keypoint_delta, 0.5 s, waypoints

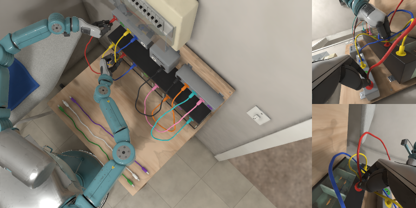R -175 1356 551, 67 41 62, -65 -8 76, 0, tips 15 40 125, 17 56 126, 6 44 70. L -206 1221 663, 65 42 63, -72 10 69, 0, tips 16 -37 125, 16 -54 126, 7 -44 69. Base. Camera 1486, 0 97 24, 100 0 0

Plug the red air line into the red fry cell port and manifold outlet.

R508499501506499495501498502t500509497i501492497m500500500 L502500504500496503500496503t500491497i502511496m500500499 B500500500
